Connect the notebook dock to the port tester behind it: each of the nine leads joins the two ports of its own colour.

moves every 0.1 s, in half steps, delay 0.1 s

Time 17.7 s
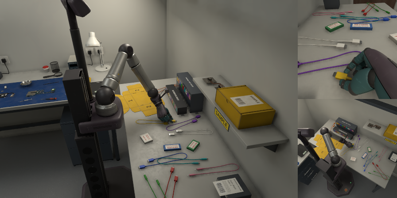C532 R533741558561579493489500401006t516532625i515561626m506544574r490540566l478539559e459626600

Rt500512496i502487496m500500497r500500497l501500497
Rt501516494i503484494
Rm500500497r500500497l501500497
R499496498t501516495i503484494m500500497r500500497l501501497
R499490498t500516495m500500497
R499482498m500500497r500500497l500500498
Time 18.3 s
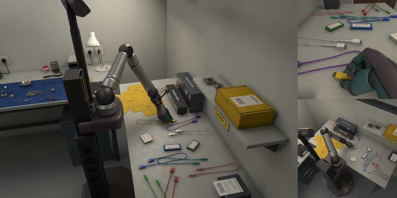C532 R533741558561579494489500401004t516533624i516560625m506544570r490540562l479539555e459626600

R498476497t500512497i501489497m500500497r500501497l500500498
R498474497t501507498i500493498m500500497l500500498
R499476498m500500497l500501499
Rr499501499
Rr499501499
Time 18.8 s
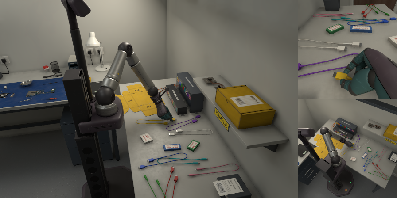C532 R533737558561579494489500401005t515533624i516560626m507544566r490541558l479540552e458623598

hold
hold
R492490503e487496502
R486480512500498500500
R472460526500496500500r500501500
R461444539500494500500i501493498
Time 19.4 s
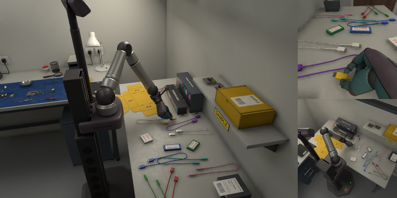C532 R532735559561579494489500401005t515533624i515560626m507544565r490542557l479541552e456621597

R449424552500492500500t501507498m500500501
R439414564500490500500r500500501
R436414576500488500500e423428448
R435424586500488500500t501508498i501492498e429444454
R440444600500488500500t501509498i501491497m500500499r500500499l500501500e440466473
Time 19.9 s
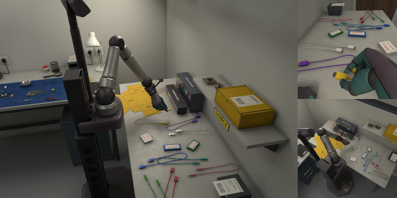C532 R523722569561579497495500400005t516533624i515560626m507544565r490542558l479541552e445608589

R443462612500488500500t502511497i502489496m500501498r500501498l500501499
R447482621500488500500t502512497i502488496
R450496629500488500500t501511497i501490497
R452506632500488500500t501507498i501494498e476530536
R457510632500488500500m500500501r500500501e478538542
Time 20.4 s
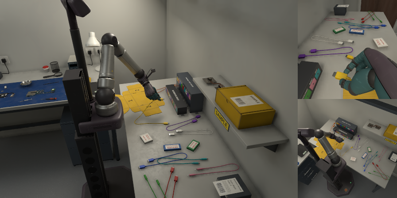C532 R512714591561579502503500400005t516533624i516560625m507545564r490543557l478542552e435605587

R466518630500488500500t500506498m500499501r500499501l501500501e482546549
R477528625500488500500m500499502e497554553
R493542621502488499500e523562555
R509554615502488499500
R520560603502490499500
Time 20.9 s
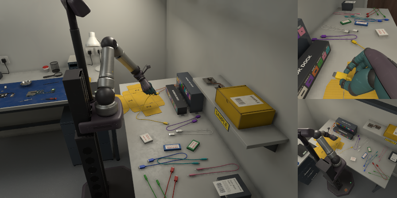C532 R506718617561579506511499401005t516533624i516560625m507544565r490542558l479541552e433613596

R524558588501490502500t501508498i501492498l500499501
R521548566i501493498
R514534546t501509498i501491498m500500499
R508518526502496499500t501506498i501493498
R503508512t501506499m499500500
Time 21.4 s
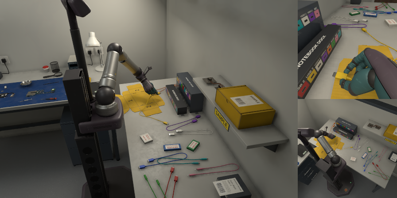C532 R510729635560579510516500401004t516533624i516561626m507544565r490542558l478540553e439626605

Rm500500501r500500501
hold
hold
hold
R512502499
R523508501498502501500e536514502
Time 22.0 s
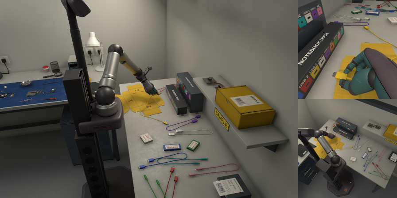C532 R510730636561579511518500402005t516532625i516560626m507544566r490542559l478540553e440628606

R547516504499502503500
R562524509499502503500
R564522509499502503500
R552518508499502503500
R531510503
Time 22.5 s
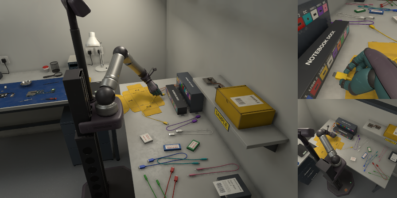C532 R520734638559580509516500401005t516532625i516560626m507544566r490542559l478540553e448632607

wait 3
R499498498
hold
hold
R504498499500502500500
R508498502498504501500
R514498503
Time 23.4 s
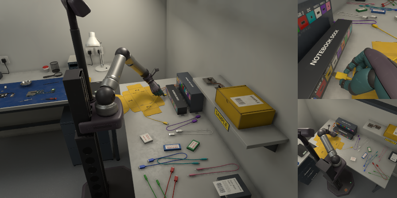C532 R523735639559580509516500401005t516532625i516560626m507544566r490542559l478540553e451635607

R514498503
R513498501
R510498500
hold
Rt502508498
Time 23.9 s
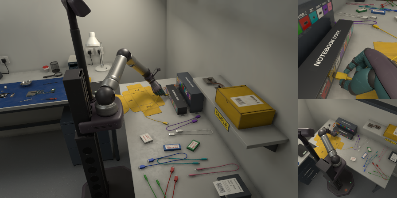C532 R525735639558581507514499401005t516533625i516560626m507544566r490542559l478540553e453637607

Rt503509498i501492498r500500499
Rt503510497i501490497m500501499r500501498l500501499
Rt503511497i502489497m500501498l500501498
Rt503512496i502487496r500501498
Rt503516495i503483494
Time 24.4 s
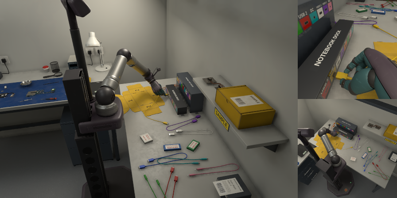C532 R526735639558581507514499401004t516534624i515561626m507545564r490543557l478541552e453637607

R503498498t504526489i505473488
R503498498500502500500t506532485i507467483
R504498499
R504498499m500500499
R507498500501504497500
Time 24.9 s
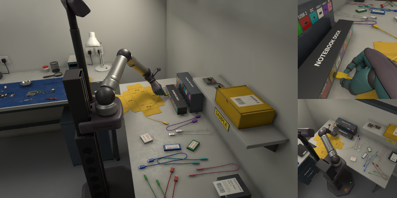C532 R526735639558581507513499401003t516535624i516560625m507545564r490543556l478541551e454637608

hold
R510500500502504492500
R510502500502504489500
R510504500503502486500
R510506500504502485500
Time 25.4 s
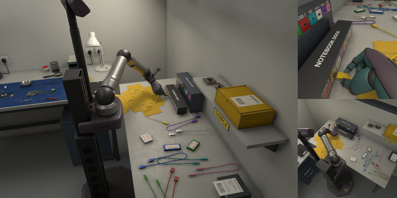C532 R526735640561579506511499401003t515535624i515560626m507545563r490543556l478541551e453638608

R510506500504502485500
R510504500503502486500
hold
R513502501
hold
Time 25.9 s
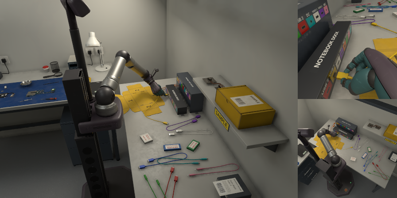C532 R526736640567574506509499400002t514536624i515561626m507545563r490543556l478541551e451641610

hold
hold
R512496499501500504500e503502501
R509494499499498513500e511494495
R507492500498498518500e522490490
R506492498498500518500e531490486
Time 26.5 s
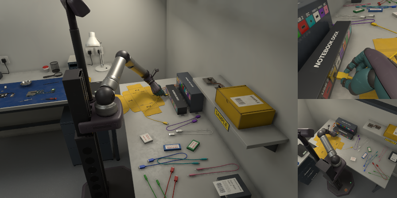C532 R526736640566575506509499400002t514536624i515561626m507545563r490543556l478541551e451641610

R506494498497500514500
hold
hold
hold
hold
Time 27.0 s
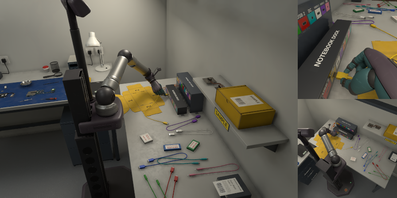C532 R526735640559581505510499400003t515535624i515561626m507545563r490543556l478541551e455639608

R502498499
hold
R499500498
hold
hold
hold
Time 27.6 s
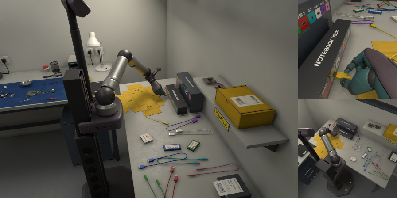C532 R525735640559581505510499400003t516535624i515560626m507545563r490543556l478541551e455639608

hold
R498498497t506526489i506472487
R492498496t505522492i504476490
R489498495t504519493i504478491
R487498495t502517494i502480492
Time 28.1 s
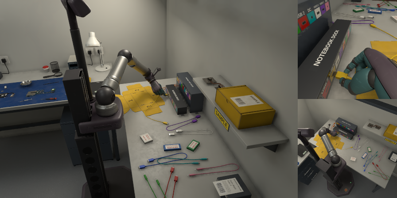C532 R525735640559581505510499400003t518535624i517561626m507545563r490543556l478541551e455639608

Rt502513496i498483494
R491498497t500507498i500490497l500501499
Rt499506499i501492498
Rt498506498m500500501r500500501l501500501
hold
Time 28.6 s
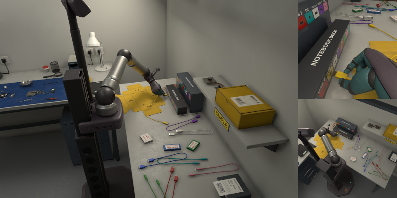C532 R524735639559581505510499400005t518533625i515560626m507545563r490543556l478542551e454638608

Rt500507498m499500502l501499502
Ri501493498r500499501
R499498496499496498500
R499498496498490497500m500500501
R501498494497484495500
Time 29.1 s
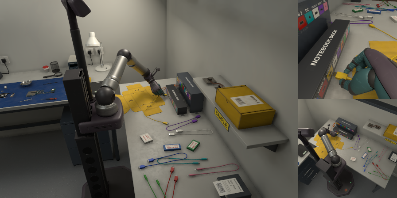C532 R523735639559581505511498401005t517533625i515561626m506545565r490542558l479541553e454638608

R499496496497482495500
R499496496497486495500
hold
hold
hold
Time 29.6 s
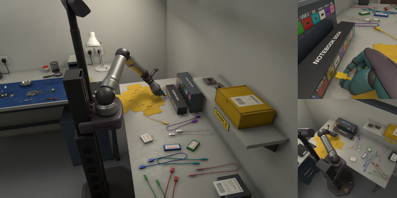C532 R524735639561579509520496402005t517533625i515561626m506545565r490542558l479541553e451636608

R501500497503502501500
R505500497504504499500
R508500497506504498500
R511498498
R509498499502502499500
R507498500
